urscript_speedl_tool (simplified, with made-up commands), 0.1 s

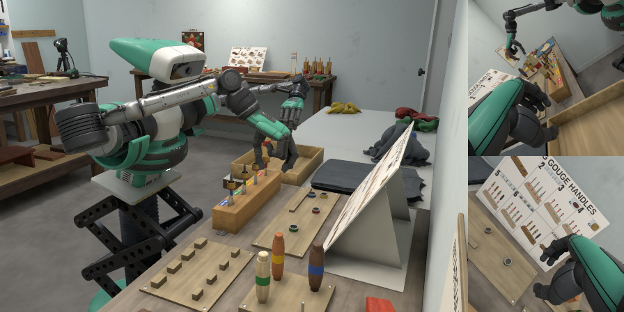R 93 321 891, 1 100 0, 98 -1 -18, 38, tips 15 20 124, 24 73 126, 6 73 125, -10 40 66, -21 39 60. L 182 374 1400, -13 94 -32, 35 34 87, 34, tips 15 -22 125, 21 -71 125, 4 -71 126, -12 -72 122, -27 -74 109. Base. Camera 524, 0 32 95, 100 0 0

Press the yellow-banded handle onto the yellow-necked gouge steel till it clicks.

right: speedl(in_tool([-0.247, 0.038, 0.071, 0.02, 0.03, -0.19]), a=5)
right: rq_move(153)
right: set_thumb([0.000, 0.000, 0.000])
right: set_index([0.000, 0.000, 0.000])
right: set_middle([0.000, 0.000, 0.000])
right: set_ring([0.000, 0.000, 0.000])
right: set_little([0.000, 0.000, 0.000])
left: speedl(in_tool([0.000, 0.000, 0.000, 0.00, 0.00, 0.00]), a=5)
left: rq_move(164)
left: set_thumb([0.000, 0.000, 0.000])
left: set_index([0.000, 0.000, 0.000])
left: set_middle([0.000, 0.000, 0.000])
left: set_ring([0.000, 0.000, 0.000])
left: set_little([0.000, 0.000, 0.000])
set_base([0.000, 0.000, 0.00])
